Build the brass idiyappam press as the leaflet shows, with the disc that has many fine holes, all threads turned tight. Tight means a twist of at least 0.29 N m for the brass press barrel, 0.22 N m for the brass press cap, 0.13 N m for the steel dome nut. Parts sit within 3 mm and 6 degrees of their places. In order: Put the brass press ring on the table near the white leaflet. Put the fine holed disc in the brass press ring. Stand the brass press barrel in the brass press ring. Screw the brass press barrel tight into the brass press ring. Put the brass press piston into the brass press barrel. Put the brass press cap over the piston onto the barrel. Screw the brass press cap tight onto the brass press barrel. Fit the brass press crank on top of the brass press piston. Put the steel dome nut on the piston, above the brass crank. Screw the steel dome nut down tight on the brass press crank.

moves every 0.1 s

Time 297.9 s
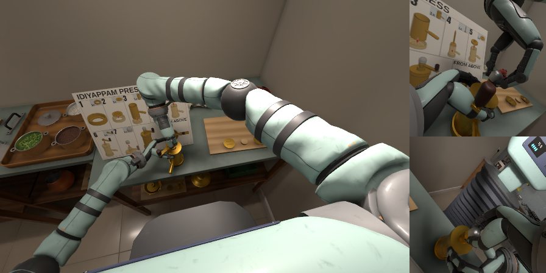C556 R470625330500600500525500403015t512524604i520551605m505551605e523564319 L468638330593534509510500401057t513496605i520426605m505429605e405617234 E487554

R502499499500553501500e552515516
R502499499500553501500
R503499500500553501500
R503499500501552501500
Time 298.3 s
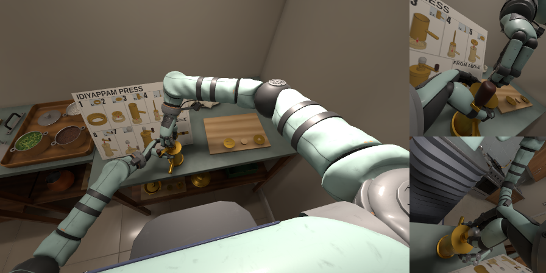C556 R470624330500600500446500416015t512524604i520551605m505551605e546568325 L467637330593534509510500401057t513496605i520426605m505429605e405617233 E487554

R502499499501553500500
R502500499501553500500
R502500499501551501500
R502499498501549501500e518491501
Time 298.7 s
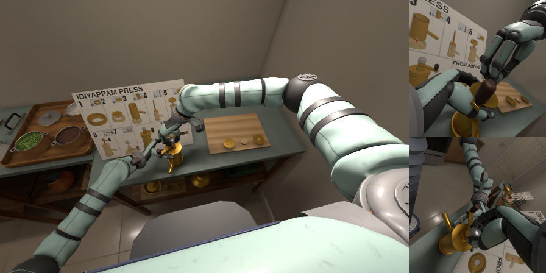C556 R469625330501600500402501481015t513524604i521551605m505551605e562564327 L467637330593534509510500401057t513496605i520425605m505429605e405617234 E487554

R502500497500548501500i498492498e512513495
R502500498501550501500
R502499499502552500500
R501499499502553500500
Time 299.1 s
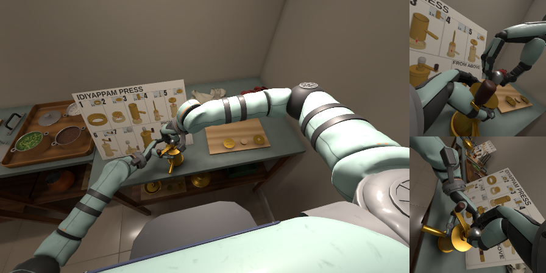C556 R470625330501600499416501555015t513524604i520551606m505551605e563571325 L467638330593534509510500400057t513497605i520426606m505429605e405617234 E487554

R500499499502554500500
R500499499502554500500
R501499498502550500500
R501498498502540499500
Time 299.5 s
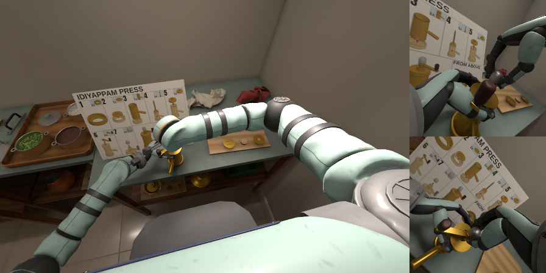C556 R470625330500600499482501598015t513523604i520551606m505550605e548580321 L467638330593534509510500400057t513497605i520426606m505429605e405617234 E487554

R501498498502528499500
R501498499501514500500
hold
Rt502507499i499494498m500497499
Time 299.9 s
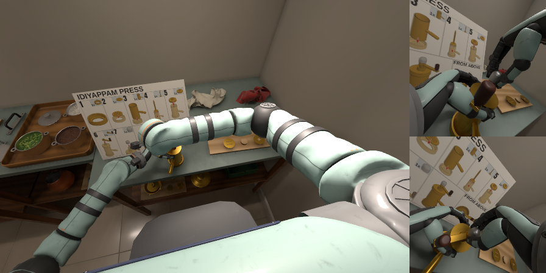C556 R470625330500600500508500600015t513523604i520550606m505551605e542582319 L468638330593534509510500400057t513497605i520426606m505429605e405617234 E487554

Rm500498499
hold
Rt501505499i499497499
Rt500501500i500499500m500499500
Rt500499500i500501500m500501500
Rt500498500i500501500m500502500
